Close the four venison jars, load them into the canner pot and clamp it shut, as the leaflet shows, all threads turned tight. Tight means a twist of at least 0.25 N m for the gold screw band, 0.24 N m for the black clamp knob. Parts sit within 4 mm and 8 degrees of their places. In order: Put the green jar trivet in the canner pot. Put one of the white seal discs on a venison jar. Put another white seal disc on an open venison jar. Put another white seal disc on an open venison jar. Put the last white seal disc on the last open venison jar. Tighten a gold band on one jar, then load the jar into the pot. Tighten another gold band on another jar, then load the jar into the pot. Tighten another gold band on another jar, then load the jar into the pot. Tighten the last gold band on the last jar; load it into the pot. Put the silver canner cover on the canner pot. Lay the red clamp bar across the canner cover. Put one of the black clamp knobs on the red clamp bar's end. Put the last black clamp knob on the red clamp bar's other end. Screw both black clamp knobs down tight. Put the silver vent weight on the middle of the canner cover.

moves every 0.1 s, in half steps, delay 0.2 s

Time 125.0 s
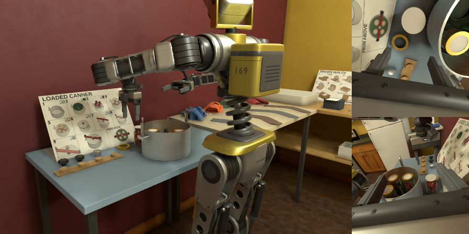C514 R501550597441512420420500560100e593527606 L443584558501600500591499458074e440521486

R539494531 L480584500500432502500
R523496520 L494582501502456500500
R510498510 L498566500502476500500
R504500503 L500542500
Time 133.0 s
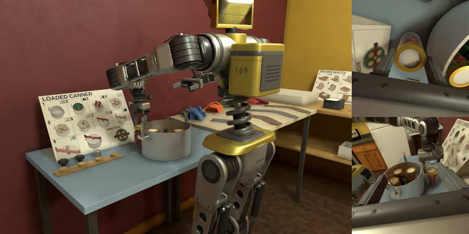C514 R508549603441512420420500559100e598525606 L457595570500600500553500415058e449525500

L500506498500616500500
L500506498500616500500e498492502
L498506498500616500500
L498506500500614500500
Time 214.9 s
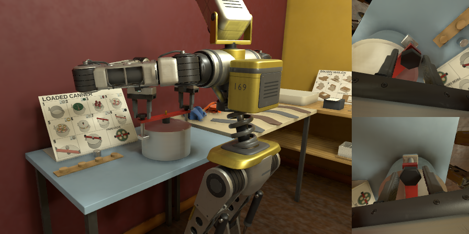C514 R514570568500600500581500441048e574515609 L467570523500600500404500528047e433522460

R500500500500408500500 L500500500500408500500
R500500500500390500500 L500500500500388500500
R500500500500386500500e502496500 L500500498500386500500
R500500500500386500500 L500500498500386500500
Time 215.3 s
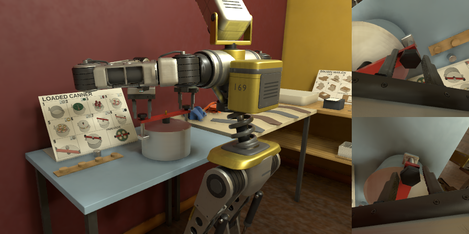C514 R514570568500600500600500495048e574515609 L466570523500600500404500471047e433521460

R500500500500386500500 L500500500500386500500
R500500500500386500500 L500500500500386500500
R500500500500386500500 L500500500500386500500
R502500500500386500500 L500500500500386500500
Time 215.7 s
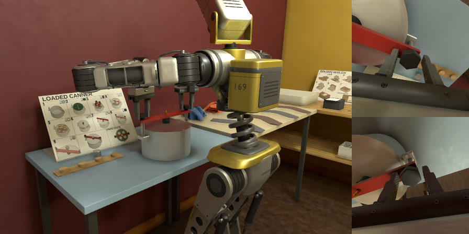C514 R514570568500600500560501580048e574515609 L467570523500600500471500404047e433522459

R500500500500386500500e500494500 L500500500500386500500e498496498
R500500500500386500500 L500500500498386500500
R500498500500386500500 L500500500498386500500
R500500502500386500500 L500500500500386500500
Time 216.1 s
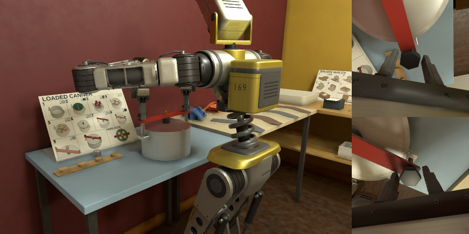C514 R514570568500600499488501599048e574515609 L466570523500600500545500411047e433522459

R500500502500386500500 L500500500500386500500
R500500500500386500500 L500500500500386500500
R500500500500386500500e498496500 L502500500500386500500e500498500
R500500500500386500500 L502500500500386500500
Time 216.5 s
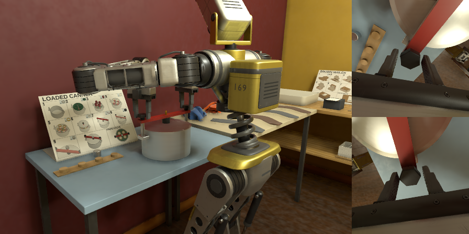C514 R514570568500600499416500555048e574516609 L466570523500600500597500477047e433523459

R500500500500386500500 L500500500500386500500
R500502500500386500500 L500500500500386500500
R498500500500386500500 L500500500500386500500e500498500
R500500500500386500500 L500500500500386500500
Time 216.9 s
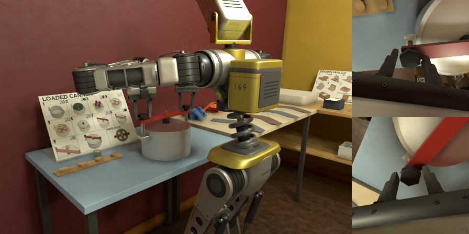C514 R514570568500600500404500471048e574516609 L467570523500600500580500560047e433523459

R500500500500386500500 L500500500500386500500
R500500500500386500500 L500500500500386500500
R500500500502394500460 L500500500500394500460e498498498
R500500498502434500460e498494502 L500500500500434500460
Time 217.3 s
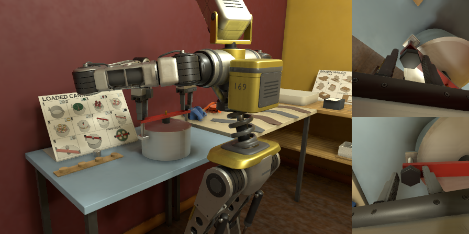C514 R514570568500600500461500408048e574516609 L467570523500600500506500600047e434524460

R500500500500478500461 L500500500500478500463
hold
R500500500500508498500 L500500500500508500500
R500500500500548498500 L500500500500548500500
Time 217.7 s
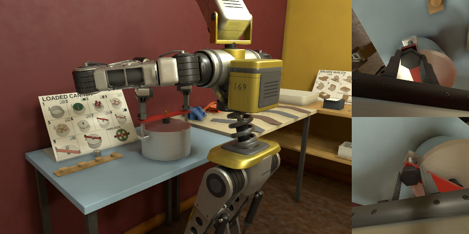C514 R514570568500600500489500401038e574515609 L467570523500600500477500597035e433523460

R500500500500590500500 L500500500500590500500
R500500500500608500500 L500500500500608500500
R500500500500612500500e500496502 L500500500500610500500
R500500500500614500500 L500500500500610500500
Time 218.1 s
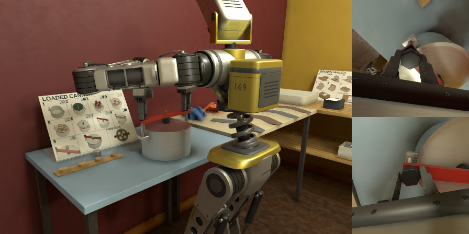C514 R514570568500600500437500422038e574516609 L467570523500600500533500595035e433523459

R500500500500612500500 L500500500500612500500
R500500500500612500500 L500500500500612500500
R500500500500612500500 L500500500500612500500e500490502
R500500500500612500500e500496500 L500500500500612500500
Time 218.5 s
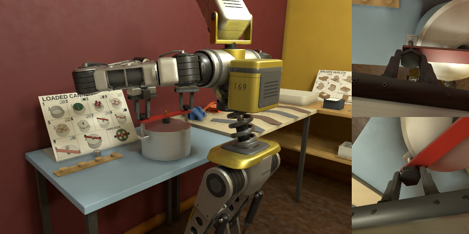C514 R514570568500600500400500497038e574516609 L467570523500600500592500538035e434523459

R500500500500614500500 L500500500500610500500
R500500500500614500500 L500500500500610500500
R500500500500612500500 L500500500500612500500
R498500500500612500500e498496500 L500500500500612500500
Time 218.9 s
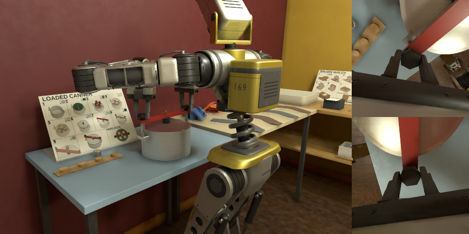C514 R515570568500600500441500581038e574516609 L466570523500600500585500447035e433522459

R498500500500614500500 L500500500500612500500
R498500500500614500500 L502500500500612500500
R498500500500612500500 L502500500500612500500
R498500500500612500500e500494500 L502500500500612500500
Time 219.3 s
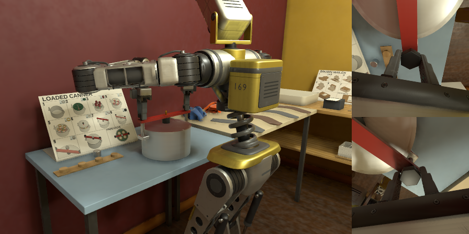C514 R515570568500600500512500599038e574515609 L466570523500600500526500403035e433522459

R498500502500612500500 L502500500500610500500e500496502
R498500502500612500500 L502500498500610500500
R498500502502614500500 L500500498500612500500
R500500502502614500500 L500500498500612500500
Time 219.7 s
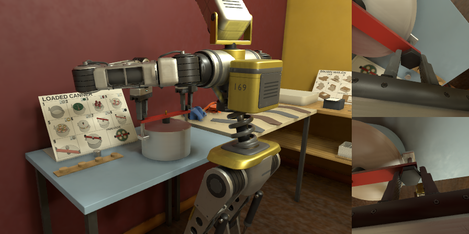C514 R514570568500600499583500556038e574515609 L466570523500600500445500417035e433522459

R500500502502606500500 L500500498500604500500e500492500
R500500502502566500500 L500500498500566500500
hold
R500500502500506500500 L500500498500506500500
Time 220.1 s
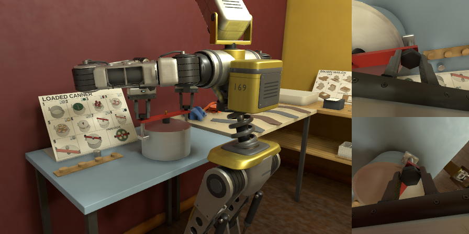C514 R514570568500600500599500490038e574515609 L466570523500600500404500471035e433521459

hold
R500500502500502500514 L500500498498502500517
hold
L500500500500502500500
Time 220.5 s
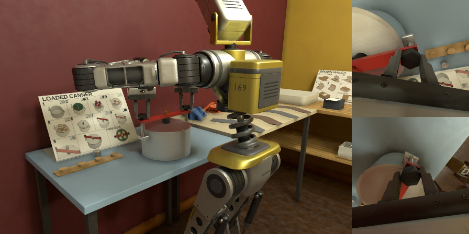C514 R514570568500600500599500488040e574515609 L467570523500600500404500472047e433521460

hold
R500498500
R500496500 L500494500
R500488500 L500486500
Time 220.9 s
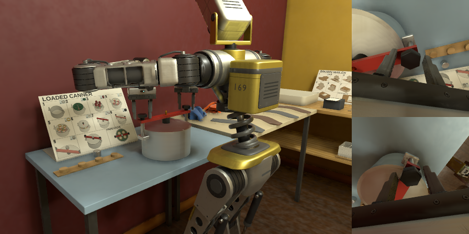C514 R514570568500600500599500487052e574515609 L467570523500600500404500473052e433521460

R502470500 L498470500500498500500
R504454501500500500540 L494454501500494500504
R511444508500500500540 L479450504500488500500
R523442518500500500540 L464458508500480500500
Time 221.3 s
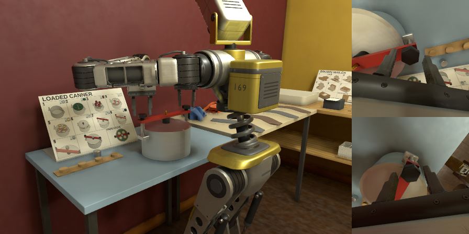C514 R515563569500600500599500487076e575512609 L465562523500600500405500470056e433518460

R543460534500500500519 L441488512500472500500
R559480547 L420518516500466500500
R567494555e597502503 L409542518500464500500
R569502557e596502495 L409556520500462500500
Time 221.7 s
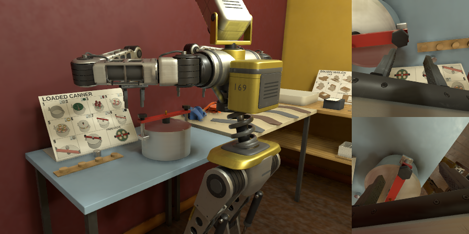C514 R524555576500600500599500487110e587509610 L453561526500600500412500453056e433517458

R563504548 L414568517500462502500
R548504537 L420578516500464502500
R528502523 L426584515502464502500
R512500512 L430588514502462502500
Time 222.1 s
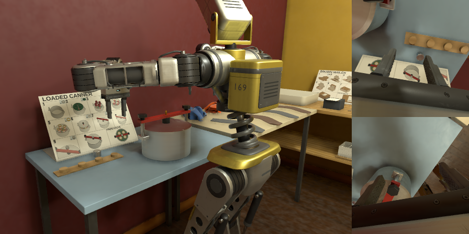C514 R537556586499600500599501487110e605510608 L434575530501600499429500430056e433523458

L432588514500462500500
L436586515500466500500e507530532
L449572513502472502500e505522529
L460554509502478502500
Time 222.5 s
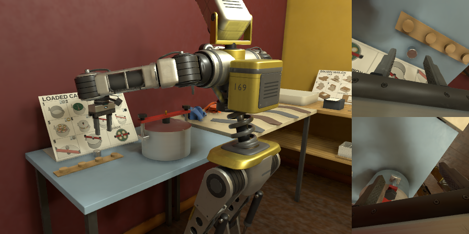C514 R538556588500600500599500487110e607511608 L419594533501600499451500413056e435530463

L477534506502486502500
R500500500 L489516504
L496506501500498500500
hold
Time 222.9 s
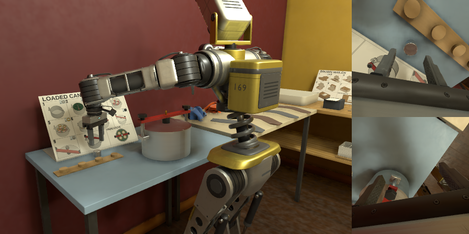C514 R538556588500600500599500487110e607511608 L413602534500600500461500408056e435533467

hold
hold
L500504500
L500512500
L502530498
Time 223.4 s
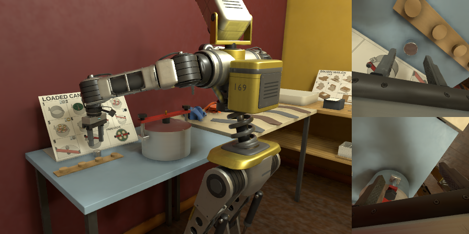C514 R539556588500600500599500487110e607511608 L413603534501600500462500408056e436533467

L502544498
L502548498
L500546498
L500532500
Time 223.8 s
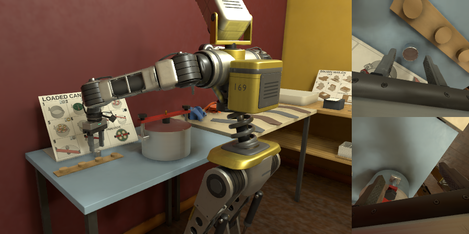C514 R538556588500600500599500487110e607511608 L414612534501600500462500408056e437537469

L500518500
hold
L500502500
L500500500500500502460
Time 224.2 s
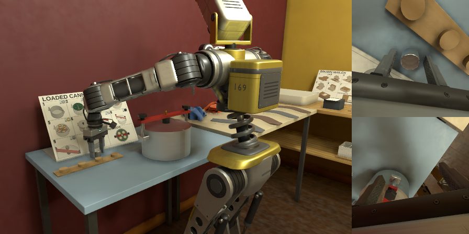C514 R538556588500600500599500487110e607511608 L414616534501600500462500408056e438539470

L500500500500500502460
L500500500500500500461
hold
hold
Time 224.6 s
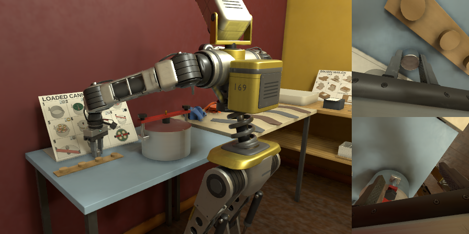C514 R539556588500600500599500487110e607511608 L414616534500600500462500408033e438539469

hold
L504496501
L508490501500496500500
L520472503500490500500
L535454506500482500500
L553436509500474500500
